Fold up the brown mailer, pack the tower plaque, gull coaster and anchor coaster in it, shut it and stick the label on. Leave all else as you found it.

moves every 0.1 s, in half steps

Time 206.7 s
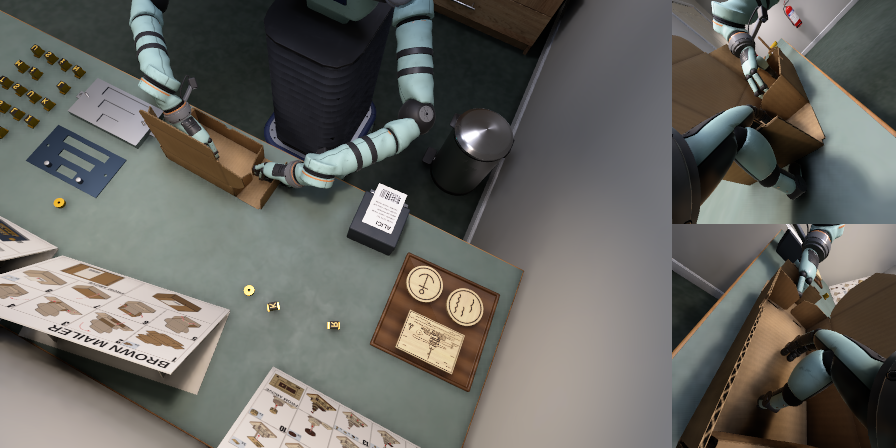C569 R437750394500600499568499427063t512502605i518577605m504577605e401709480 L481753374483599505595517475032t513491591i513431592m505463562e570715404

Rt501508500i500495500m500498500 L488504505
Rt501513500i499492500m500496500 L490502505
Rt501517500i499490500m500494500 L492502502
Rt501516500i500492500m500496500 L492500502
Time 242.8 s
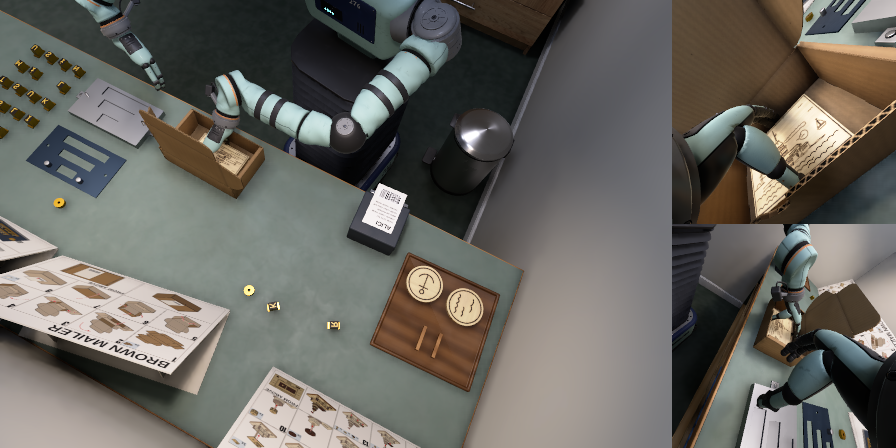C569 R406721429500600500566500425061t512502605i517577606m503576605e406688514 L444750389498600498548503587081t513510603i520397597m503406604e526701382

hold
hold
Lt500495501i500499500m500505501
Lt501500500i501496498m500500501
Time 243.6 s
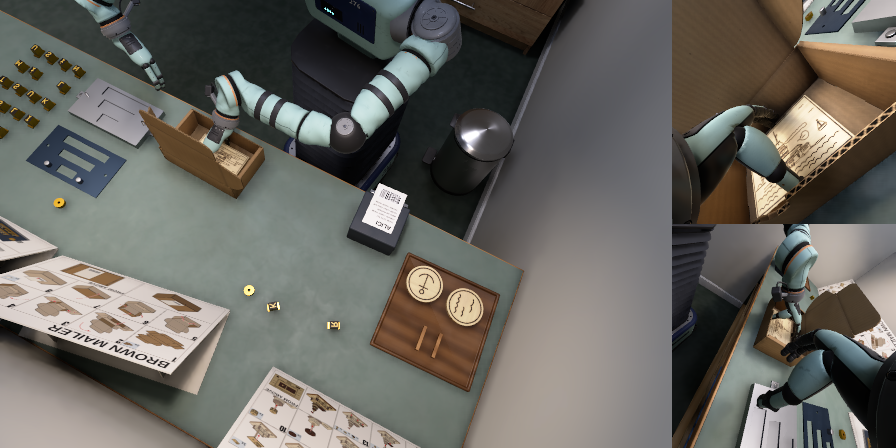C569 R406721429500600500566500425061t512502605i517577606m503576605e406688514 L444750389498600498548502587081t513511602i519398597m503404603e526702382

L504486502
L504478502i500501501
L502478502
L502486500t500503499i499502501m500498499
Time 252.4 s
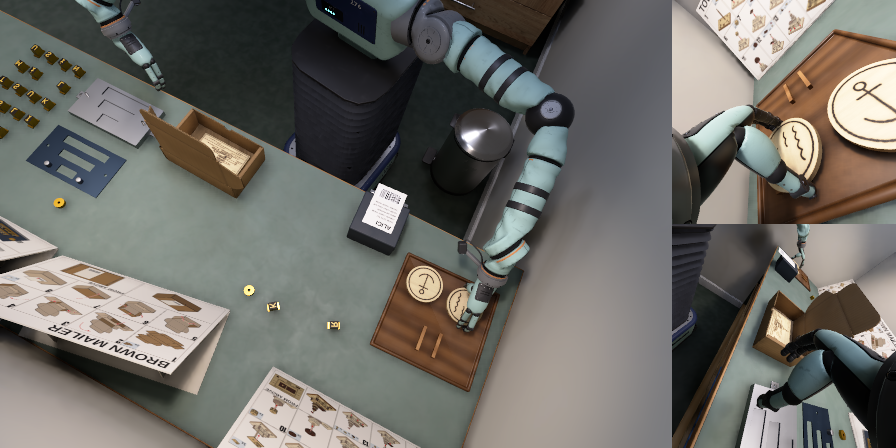C569 R406721428500600500566500425061t512502605i517577606m503576605e406688514 L601748293499600497523503597081t512511603i518412605m503412604e628674381

Lt500499500i501496498
Lt499500500
Li501495498
hold
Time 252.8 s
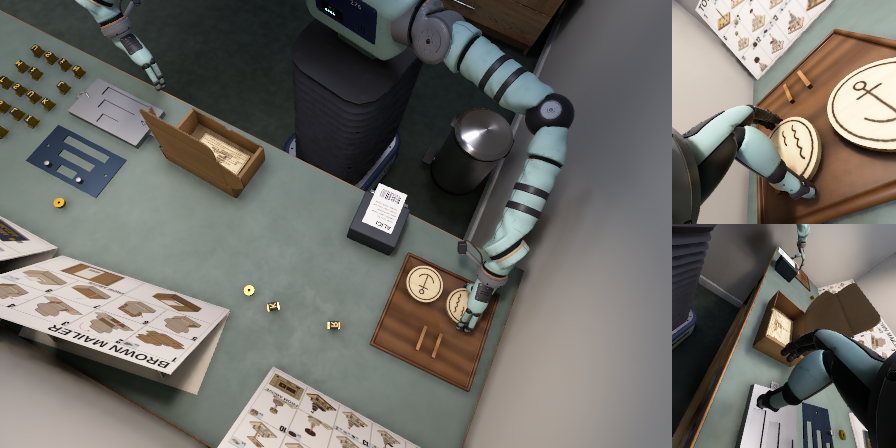C569 R406721428500600500566500425061t512502605i517577606m503576605e406688514 L601748293499600498523503597081t512511602i519407602m503411604e628674381

Lt500499500m500501500
hold
hold
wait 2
Lm500500501
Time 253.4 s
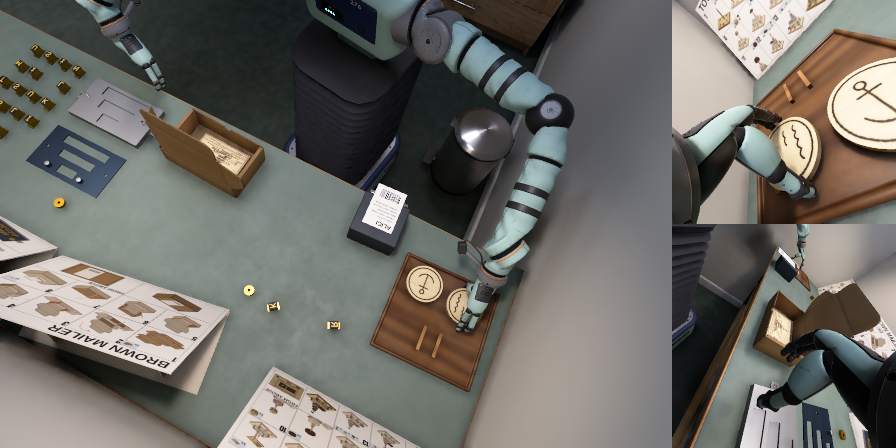C569 R406721428500600500566500425061t512502605i517577606m503576605e406688514 L601748293499600498523502597081t512511602i519404601m503411604e628674381

Lt500501499i500499499m500499499
Lt500502499i500498499m500498499
Lt500503499i500497498m500497498
Lt500505498i500495496m500495497
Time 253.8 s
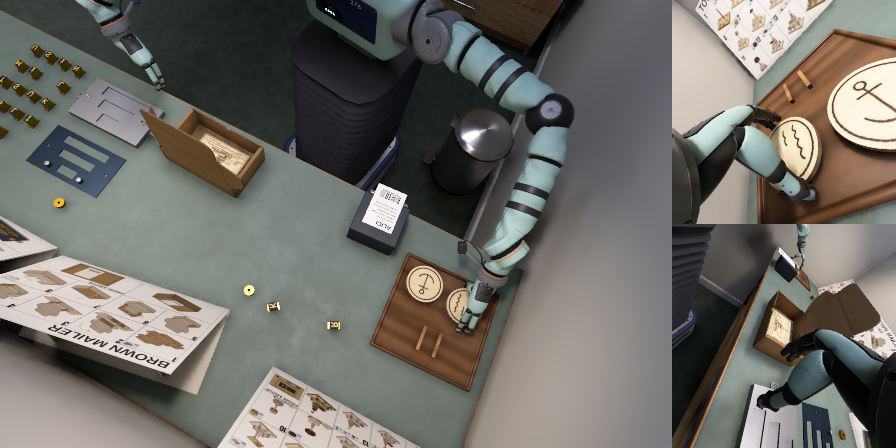C569 R406721428500600500566500425061t512502605i517577606m503576605e406688514 L601748293499600498523502597081t512513601i519402600m503408603e628674381

Lt500505498i499498498m500495498
Li499500499m500496499
Lt501503499i499502501m500497500
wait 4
Lm500499499
hold
hold
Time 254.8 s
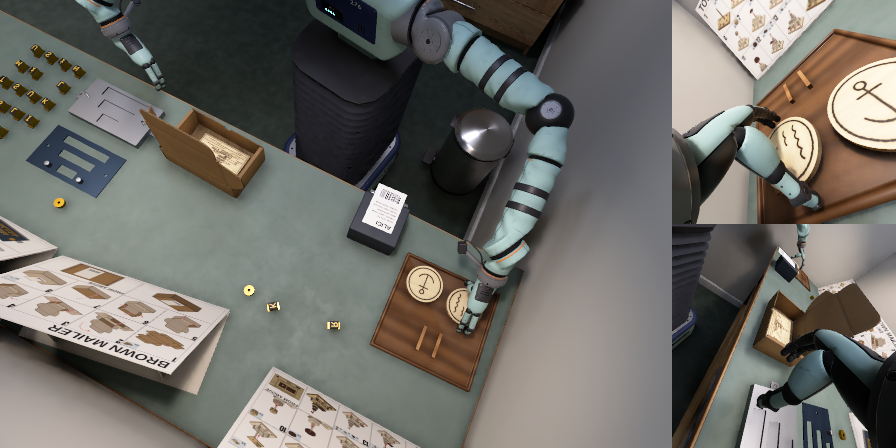C569 R406721428500600500566500425061t512502605i517577606m503576605e406688514 L601748293499600498523502597081t513519599i518402599m503402600e628674381

L500470502
L500442502i500501500
L500434502
L500440504
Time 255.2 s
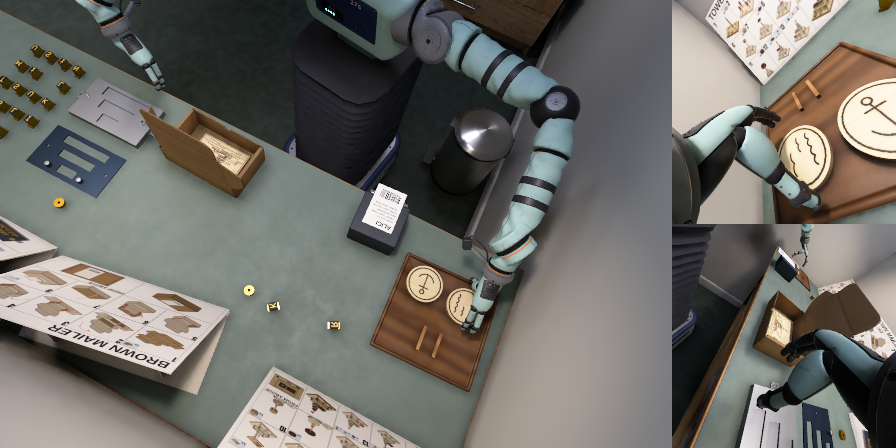C569 R406721428500600500566500425061t512502605i517577606m503576605e406688514 L601739293500600497523503597081t513519599i518403599m503402600e629669382

L500462502
L500484502
L500496502
hold
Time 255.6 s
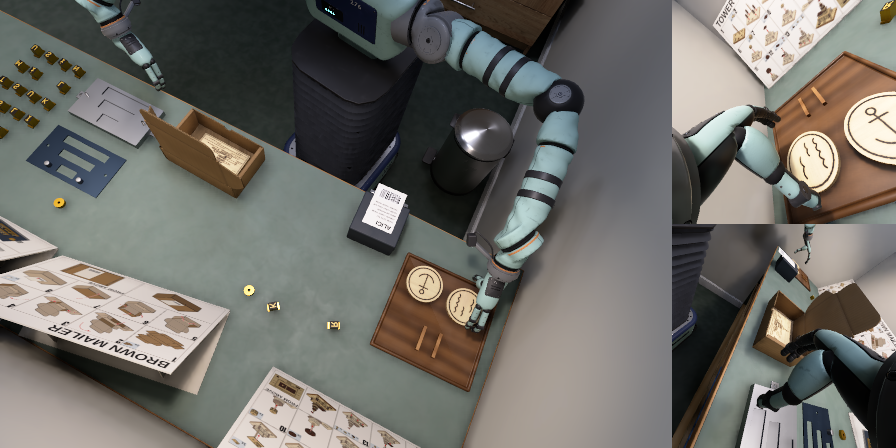C569 R406721428500600500566500425061t512502605i517577606m503576605e406688514 L601734293499600498523503597081t513519599i518403599m503402600e629667383

L502502502
L502522502
L500544502
L500546502
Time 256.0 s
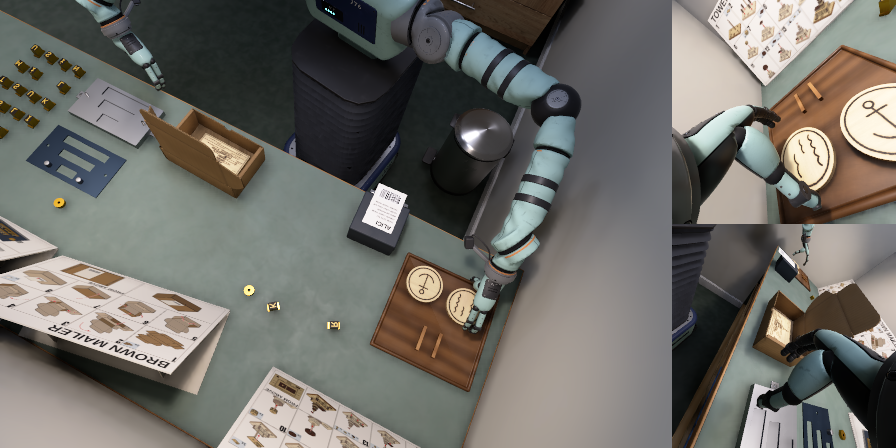C569 R406721428500600500566500425061t512502605i517577606m503576605e406688514 L601740293499600498523502597081t513519599i518403599m503402600e629670382

L500538502e491520486
L500528502
L500520504
L502510504
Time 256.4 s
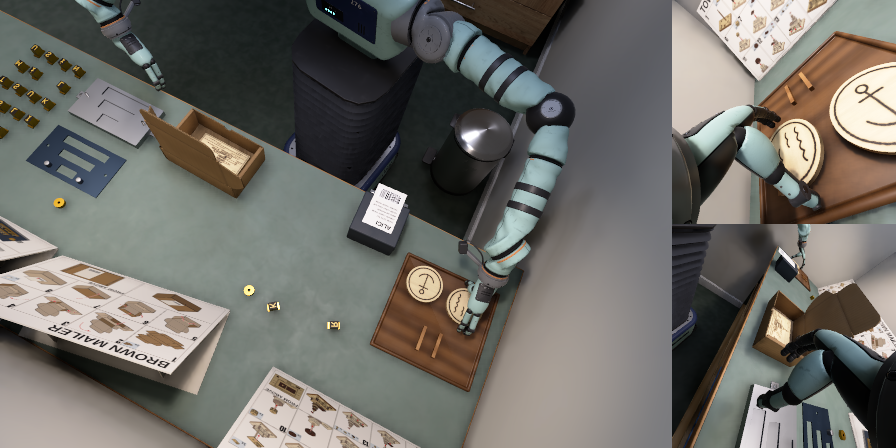C569 R406721428500600500566500425061t512502605i517577606m503576605e406688514 L601748293499600498523502597081t513519599i518403599m503402600e628673381

hold
hold
Lt500497501i500501501m500502502
Lt500491505i500507505m500508505
Lt500489505i500510506m500512505
